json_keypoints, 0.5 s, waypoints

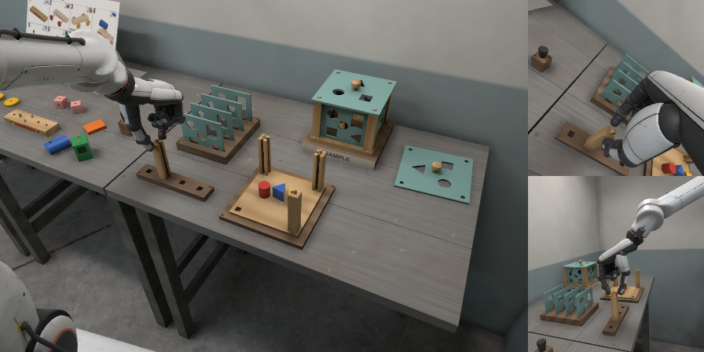R 595 94 139, 0 1 -100, 98 -18 0, 12, tips 21 43 177, 22 90 178, 9 62 105, -14 57 94, -30 55 85. Base. Camera -77 -391 711, 71 23 -67, 28 -96 -3
{"arm": {"points": [595.4, 92.6, 259.3, 579.6, 96.6, 139.4, 610.6, 90.9, 139.3], "thumb": [21.4, 43.1, 176.6], "index": [21.9, 90.0, 178.4], "middle": [9.0, 61.9, 105.3], "ring": [-14.0, 57.0, 93.7], "little": [-30.2, 55.2, 84.7]}, "base": [0.0, 0.0, 0.000]}

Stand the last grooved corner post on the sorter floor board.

{"arm": {"points": [595.1, 92.8, 229.9, 585.0, 95.6, 110.0, 604.7, 92.0, 109.9], "thumb": [25.5, 82.1, 161.8], "index": [28.4, 50.7, 163.2], "middle": [9.0, 62.0, 98.6], "ring": [-13.9, 57.1, 87.9], "little": [-29.3, 56.6, 78.9]}, "base": [0.2, 0.0, 0.000]}
